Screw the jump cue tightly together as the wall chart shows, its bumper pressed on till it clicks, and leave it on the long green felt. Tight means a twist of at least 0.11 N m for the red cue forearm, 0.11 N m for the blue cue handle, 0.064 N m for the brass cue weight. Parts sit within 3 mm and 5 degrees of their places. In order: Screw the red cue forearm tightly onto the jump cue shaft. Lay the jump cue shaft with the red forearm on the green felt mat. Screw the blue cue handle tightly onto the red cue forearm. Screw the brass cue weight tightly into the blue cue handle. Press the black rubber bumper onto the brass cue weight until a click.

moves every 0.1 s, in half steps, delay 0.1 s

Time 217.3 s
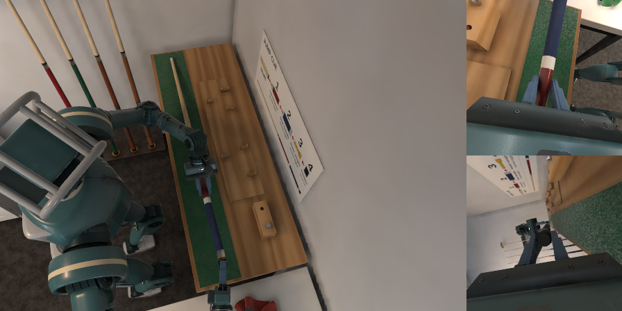C562 R510775293502510599503599490028e451737203 L491784356515582444403500474024e431768433

R497500511
R499502511
R496502509
hold
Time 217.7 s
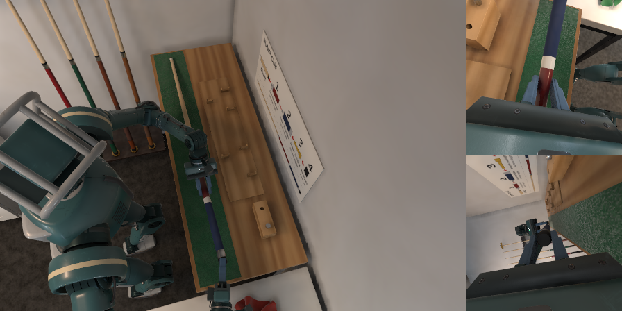C562 R510775295503510599503599490028e451738203 L491784357515582445403500474024e431768433

hold
hold
R498500500
R497498497
R499498494
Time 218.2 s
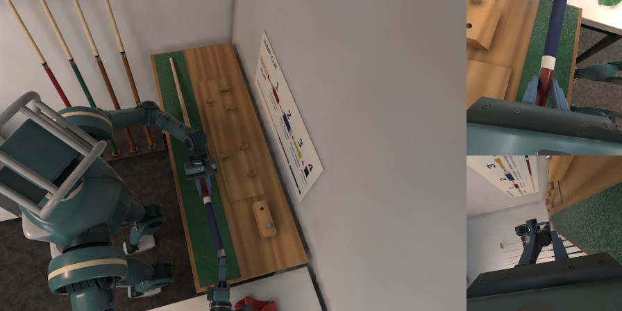C562 R510775295503510599503599490028e451738203 L491784357515582445403500474024e431768433

R500500494
R500500494
hold
hold
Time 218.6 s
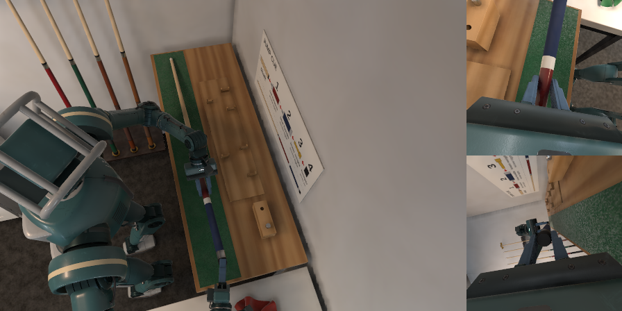C562 R510775294503510599503599490028e451737203 L491784356515582444403500474024e432769433

R501500498500498500518
hold
R500500498
hold
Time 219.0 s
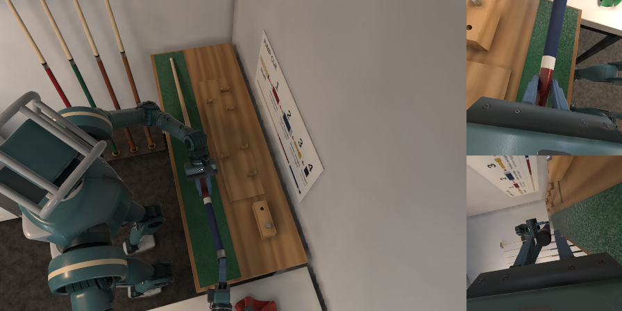C562 R510775294502510599503599490046e451737203 L491784356515582444403500474024e431768433

R499500496
R500498484
R500494469 L500502500
R505486455 L500520500502500501500
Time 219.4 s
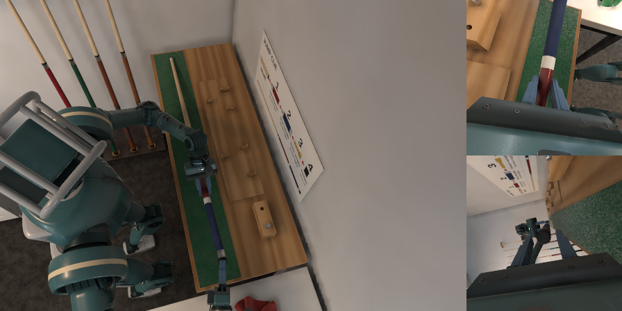C562 R510775290502510599503599490046e450735202 L491784356515582444403500474024e431769433

R511476448 L502542500506500500500
R522462463498500500500 L503560497509500502500
R531450484 L503566497509500502500
R528454495 L501558498509500502500
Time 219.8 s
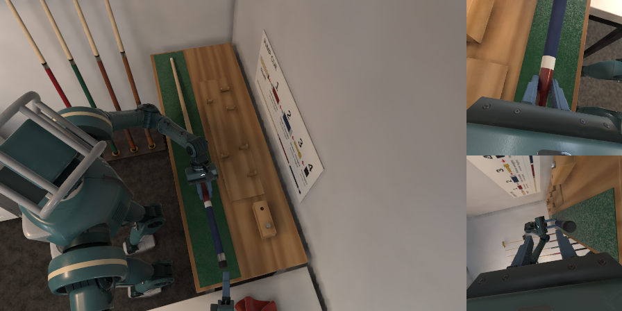C562 R514767283502511599503599489046e450730201 L492797356514585450403500474024e430772431

R518470497 L502542500507500502500
R508486498 L500526500
L500516500
R500498500 L500506500
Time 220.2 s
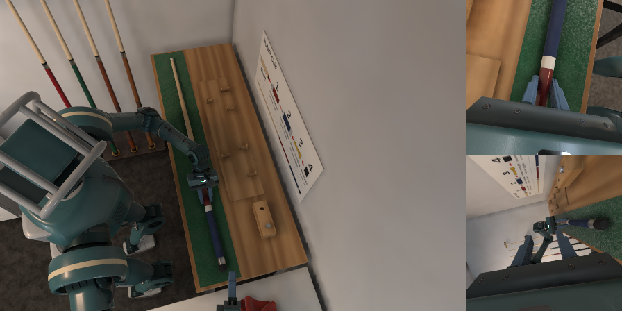C562 R516763282502511599503599489046e450729201 L492804356513587452403500474024e429773429

hold
hold
L500498500
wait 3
L500500500500500500518
hold
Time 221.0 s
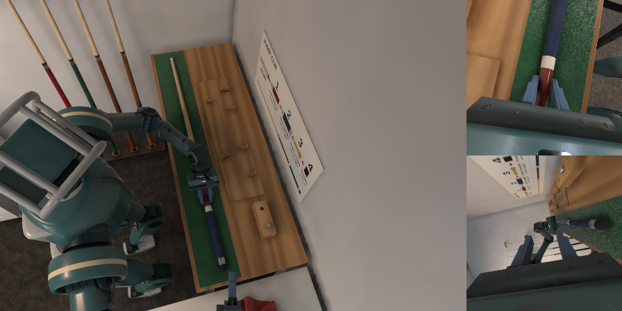C562 R517762282502511599503599489046e450729201 L492804356513587452403500474024e429773429

hold
hold
hold
hold
